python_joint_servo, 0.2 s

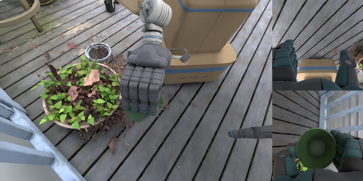R joints -4 36 135 0 -58 63, 516 -373 339, 74 -15 -65, 53 -47 71, 92, tips 0 -65 180, 43 54 183, 14 54 183, -14 54 183, -43 54 183. L joints 73 -5 62 4 -116 115, 648 -2 321, -20 0 -98, 0 -100 0, 156, tips 0 97 180, 43 -93 183, 14 -93 183, -14 -93 183, -43 -93 183. Torso joints 24. Camera 708 -452 729, -51 12 -85, 12 99 6
right.servo_j([-0.075, 0.628, 2.360, 0.001, -1.010, 1.108])
right.gripper.move(0.092)
right.move_thumb(0.000, -0.065, 0.180)
right.move_index(0.043, 0.054, 0.183)
right.move_middle(0.014, 0.054, 0.183)
right.move_ring(-0.014, 0.054, 0.183)
right.move_little(-0.043, 0.054, 0.183)
left.servo_j([1.279, -0.092, 1.082, 0.074, -2.024, 2.014])
left.gripper.move(0.156)
left.move_thumb(0.000, 0.097, 0.180)
left.move_index(0.043, -0.093, 0.183)
left.move_middle(0.014, -0.093, 0.183)
left.move_ring(-0.014, -0.093, 0.183)
left.move_little(-0.043, -0.093, 0.183)
torso.move(0.024)

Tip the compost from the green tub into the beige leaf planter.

right.servo_j([-0.013, 0.651, 2.272, 0.210, -0.927, 1.052])
right.gripper.move(0.077)
right.move_thumb(0.000, -0.052, 0.180)
right.move_index(0.043, 0.049, 0.183)
right.move_middle(0.014, 0.049, 0.183)
right.move_ring(-0.014, 0.049, 0.183)
right.move_little(-0.043, 0.049, 0.183)
left.servo_j([1.280, -0.092, 1.082, 0.075, -2.025, 2.014])
